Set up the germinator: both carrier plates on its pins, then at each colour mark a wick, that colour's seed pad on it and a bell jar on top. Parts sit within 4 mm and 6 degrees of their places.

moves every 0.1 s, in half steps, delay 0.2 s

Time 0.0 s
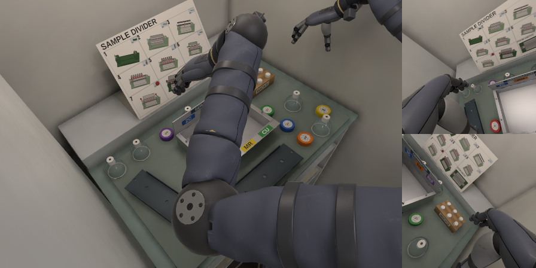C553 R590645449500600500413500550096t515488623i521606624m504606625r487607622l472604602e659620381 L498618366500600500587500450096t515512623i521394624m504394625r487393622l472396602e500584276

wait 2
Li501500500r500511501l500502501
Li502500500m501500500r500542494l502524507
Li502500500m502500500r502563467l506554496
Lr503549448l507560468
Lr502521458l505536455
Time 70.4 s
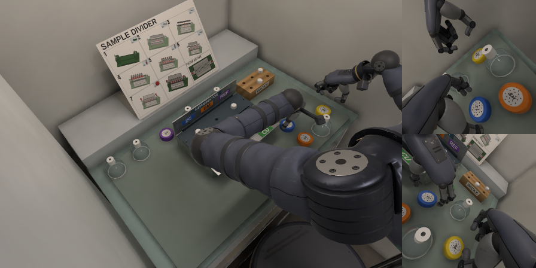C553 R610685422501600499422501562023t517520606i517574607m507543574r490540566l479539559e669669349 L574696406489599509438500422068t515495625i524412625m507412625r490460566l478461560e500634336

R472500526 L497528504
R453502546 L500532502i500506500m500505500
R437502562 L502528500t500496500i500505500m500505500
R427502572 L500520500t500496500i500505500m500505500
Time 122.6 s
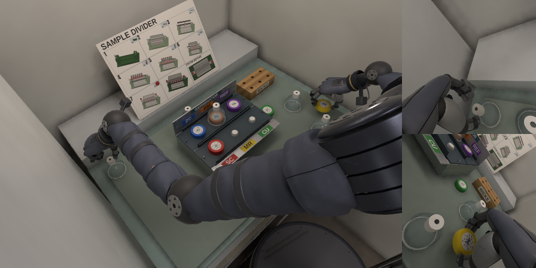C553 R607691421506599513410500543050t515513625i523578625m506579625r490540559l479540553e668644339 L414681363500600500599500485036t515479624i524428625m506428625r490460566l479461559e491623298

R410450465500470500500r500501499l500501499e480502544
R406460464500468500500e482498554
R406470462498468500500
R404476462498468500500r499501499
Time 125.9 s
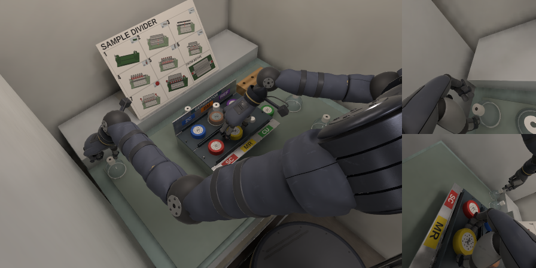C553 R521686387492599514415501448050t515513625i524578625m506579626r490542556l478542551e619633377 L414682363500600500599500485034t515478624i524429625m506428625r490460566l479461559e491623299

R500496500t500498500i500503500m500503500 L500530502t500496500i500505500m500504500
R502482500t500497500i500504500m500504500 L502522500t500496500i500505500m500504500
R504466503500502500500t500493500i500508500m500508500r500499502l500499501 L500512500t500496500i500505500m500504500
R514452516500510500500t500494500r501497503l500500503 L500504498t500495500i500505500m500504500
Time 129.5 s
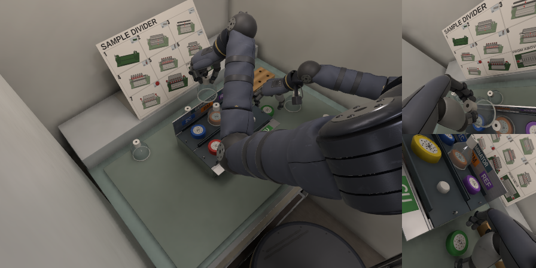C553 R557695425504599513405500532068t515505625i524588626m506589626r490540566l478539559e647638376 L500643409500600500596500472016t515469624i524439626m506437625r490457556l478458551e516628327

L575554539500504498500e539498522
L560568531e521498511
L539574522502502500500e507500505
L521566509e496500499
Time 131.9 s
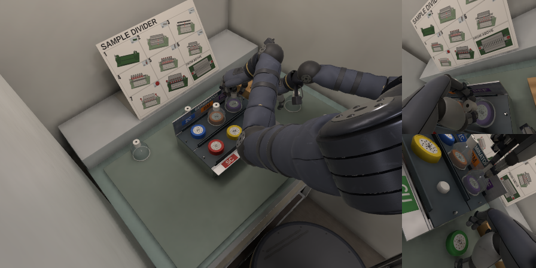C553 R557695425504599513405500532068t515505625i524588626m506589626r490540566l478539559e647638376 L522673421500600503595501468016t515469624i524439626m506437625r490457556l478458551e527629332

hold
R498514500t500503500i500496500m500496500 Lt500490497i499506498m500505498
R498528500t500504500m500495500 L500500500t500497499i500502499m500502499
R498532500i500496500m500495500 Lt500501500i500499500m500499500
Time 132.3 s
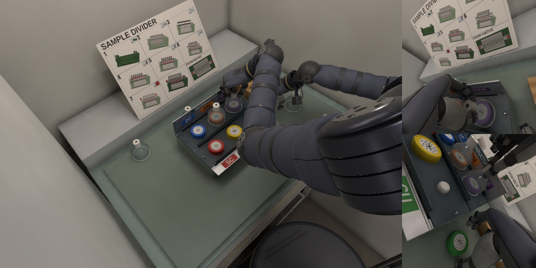C553 R557695425504599513405500532068t515505625i524588626m506589626r490540566l478539559e647638376 L522673421500600503595501468016t514469624i524440625m506437625r490457556l478458551e527629332

R498526500t500503500i500495500m500495500 L500498500t500502500i500497500m500498500
R500518500t500503500m500495500 L500486500t500503500i500496500m500496500
R500510500t500504500i500495500m500494500 L498470500t500504500i500496500m500496500
Ri500495500m500494500 L490454501t501506500i500490500m500493500r500502504l501502502
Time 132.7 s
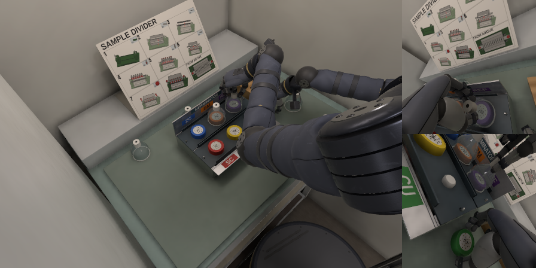C553 R556701425504599513405500532058t515509625i524583626m506583626r490540566l478539559e646639375 L522672420500600503595501468020t514472624i525438625m506435625r490457556l478458551e527629332

R500502500t500499500i500495500m500499500 L480448499i499492500m500495500r500501503l500501503
Rt500500499i500499500m500499500 L456454498r500502506l500502505
Rt500506500i500499500m500497499 L432466496498500500500r500501504e454484497
Rt501512499i500497499m500495498r500500497l501500498 L412482495r500500504l500500502
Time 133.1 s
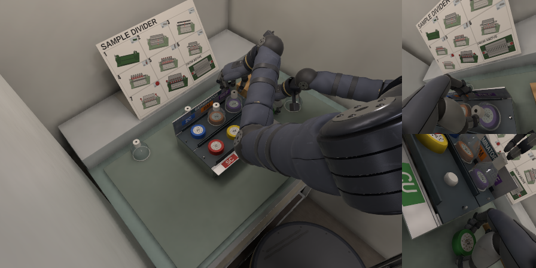C553 R556703425504599513405500532052t515510625i524577626m506578626r490540566l478539559e645639375 L520664420500600503595501468033t515477624i524429625m506429625r490458559l478459553e525628333

R500500500t501513499i499495499m500494498 L404496494498500500500r500500502l501500502
R500496500r500500497l501501497 L404512492r500500502
R502490498t500512499i499494500m500492499r500500497 L408524493r500500502l500500502
R502482500l501500498 L414540494498500500500r500500502l500500502
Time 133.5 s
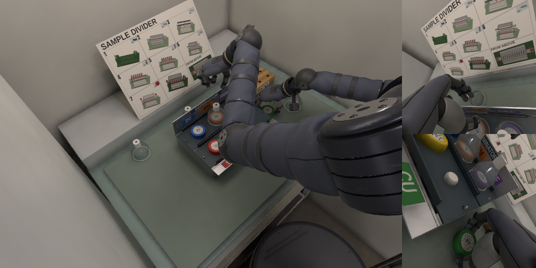C553 R556703425504599513405500532050t515512624i524577625m506577625r490540563l479539558e645639375 L502659419500600501595501468035t515478624i524428625m506428625r490459563l478460557e515625331

R500470498i500494499r500500497l500500498 L422554495r500501501
R495444495500496500500 L440564495r500501501
R490422488500492500500m500493498r500501497l500500498 L462568497
R483410479500486500500 L482558497
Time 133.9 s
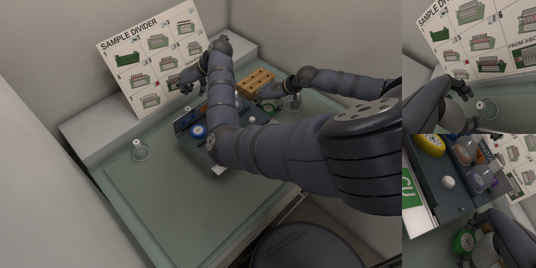C553 R556699425504599514405500532050t515512624i524576626m506577626r490540560l479540555e646639375 L484668418500600500595500468035t515478624i524428625m506428625r490459566l478461559e509623329

R476410468498480500500r500501498l500501498 L494540499
R466424455498472500500 L500520500
R457446447500466500500 L500506500
R454470443500464500500r500501499l500501499
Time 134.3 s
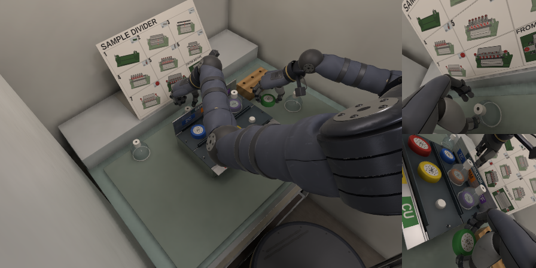C553 R553681421503599514402500522050t515512624i524576625m506577625r490541558l478540553e648637379 L478680418500600500595500468036t515478624i524428625m506428625r490460566l479461559e510623329

R455488445500464500500
R459512450498466500500
R466528457498470500500r499502499
R478536471500480500500
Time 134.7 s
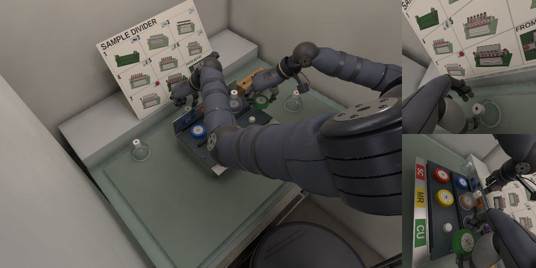C553 R543673409499599515400500496050t515512624i524576625m506577625r490542556l478542551e642635382 L478681418500600500595500468036t515478624i524428625m506428625r490460566l479461559e511623329

R488534484500490500500 L500500500
R495522493
hold
hold
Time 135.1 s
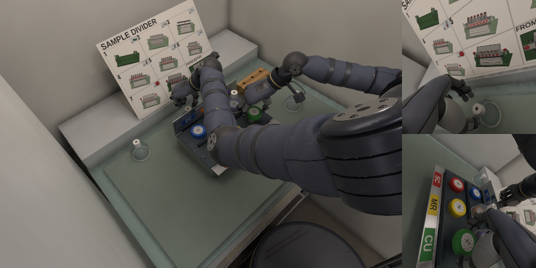C553 R538680402498599514402500480050t515512624i524576625m506577625r490543556l478542551e638634382 L478681418500600500595500468036t515478624i524428625m506428625r490460566l479461559e511623329

hold
R500506500502500500500
R498514500
R496518497502500498500
R498518498
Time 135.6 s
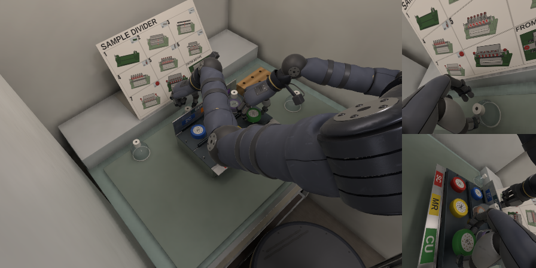C553 R537682402497599514402500480050t515512624i524576625m506577625r490543556l478542551e637635381 L478681418500600500595500468036t515478624i524428625m506428625r490460566l479461559e511623329

R500516500
R500512500
hold
R500500500
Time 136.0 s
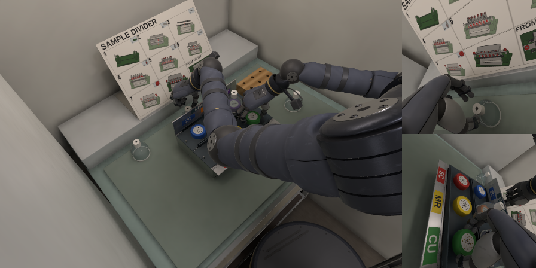C553 R537685402498599515402501480050t515512624i524576625m506577625r490543556l478542551e637635381 L478681418500600500595500468036t515478624i524428625m506428625r490460566l479461559e511623329

hold
hold
Rt500506500i499498500m500497500 L500516500t500495500i500505500m500504500
R500498500t500501500i500499500m500499500 L500532500
Rt500499500i500501500m500501500 L500536500i500505500m500504500
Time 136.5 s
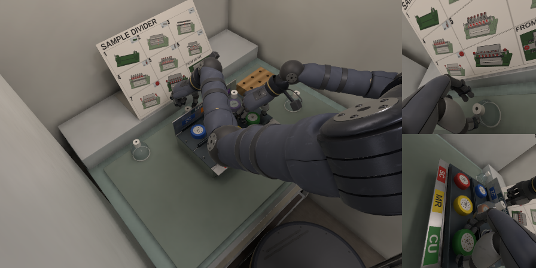C553 R537686402498599515402501480050t515512624i524576625m506577625r490543556l478542551e637635380 L478681418500600500595500468036t515478624i524428625m506428625r490460566l479461559e511623329

R500496500t500498500i500503500m500503500 L502530500t500496500i500505500m500504500
R500482500t500497500i500504500m500504500 L500520500t500496500i500505500m500504500
R502468500500502500500t500496500i500507500m500507500r500499502l500499501 L500512500t500496500i500505500m500504500
R509458505498510500500t500499500r501496503l501498505 Lt500499500i500505500m500504500
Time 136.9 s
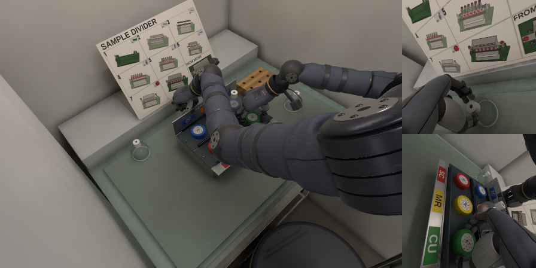C553 R537686402498599515402501480054t515509625i524578625m506579626r490543556l478542551e637635380 L478688418500600500595500468024t515473624i524434625m506433625r490460566l479461559e513624331

R516454512498520500500t500501500r500499505l500499503 Lt500501500i500501500m500504501
R524464518496530499500r500499503l501498503 Lm500504500
R529478520496536501500r500500506l501498503 Lt500495499i499503499m500500499
R532488519496538501500t500501500 Lt501489497i499506498m500501498r500500498l500500498
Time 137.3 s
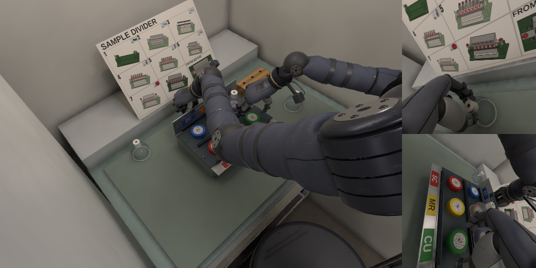C553 R539677403499599514401501487063t515507625i524585625m506585626r490540559l478540555e639635381 L478689418500600500595500468019t515472625i524438626m506437625r490460566l479461559e513623331

R533490521496536499500r500500504 Lt501487497i499506498m500502498r500500497l501500497
R533494523496536499500r500500502l500500501 L500496500t501489498m500504499
R535498525496538501500l500500501 L500490500t501490498i499507498r500500497l501499498
R537500526496538501500 L500482500r500500497l500500498e488496496
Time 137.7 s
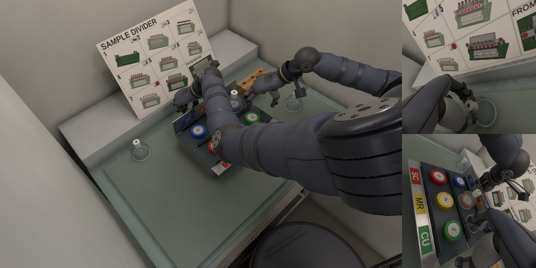C553 R546673408502599511401500514062t515508625i524585625m506585626r490540565l479538558e644637378 L478689418500600500595500468017t515470624i524438625m506438625r490460564l479460558e513624331

R539502526496536501500l500501501 L500470500l500500498
R541504526496536501500 L498444500t502489497r500500497l500500498
R544506529496536501500 L500422500l500499498
R548508531498536502500 L500404500m500504498r500499497l500499498
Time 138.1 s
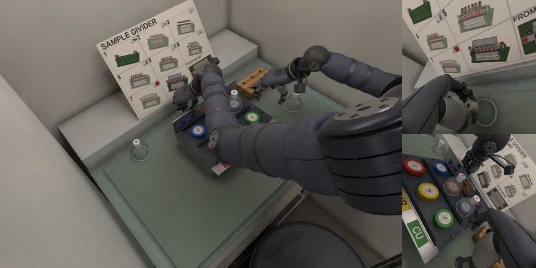C553 R554673413503600507409500542062t515508625i524585625m506585626r490540566l478538559e648639373 L478685418500600500595500468017t515470624i524438625m506438625r491460561l479460555e511623330

R552510534498536502500 L502398498t502488497i499508498m500505498l500499498
R557512539497538504500 L506398489t502486496i499509498r499499498l500499498
R563516541497536504500 L507402479i498509497e473488490
R568520544497534504500 L514418462m499505498r499499499e473496478
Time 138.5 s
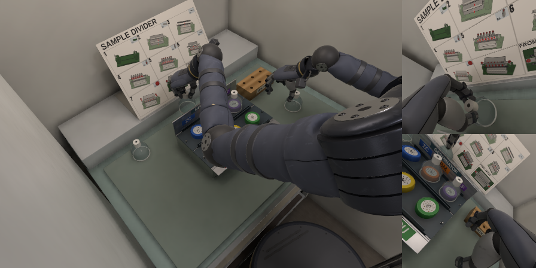C553 R564675420503600503424500565062t515508625i524585625m506585626r490540566l478539559e652641368 L478666418500600501595500468017t515470624i524438626m507438625r491459558l479459552e507622328

R570522547498530502500 L520436446r500498499e477506466
R557520537498520500500 L526466433498500500500
R539512526500512500500 L527492427
R518506513 L525522427
